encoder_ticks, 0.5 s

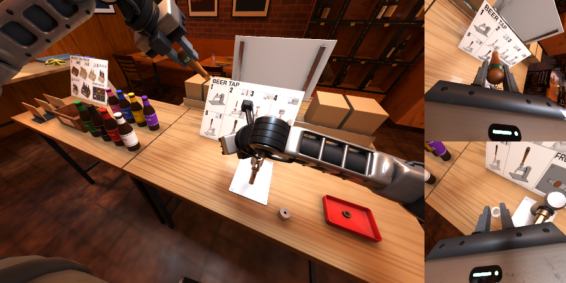R joints 70 21 -78 113 -142 75 56, 468 51 177, 58 39 -71, 56 -83 1, 21. L joints 103 57 -72 104 -93 71 62, 532 194 405, 66 -36 -67, 0 -88 48, 30. Torso joints 435. Base. Camera 121 21 495, 72 19 -67, 25 -97 0
2848,2292,1159,3335,435,2899,2682,21,3219,2693,1229,3237,987,2854,2756,30,435,0,0,2048

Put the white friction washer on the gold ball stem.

2858,2466,1204,3428,499,2893,2665,0,3219,2693,1228,3237,986,2854,2757,0,435,0,0,2048
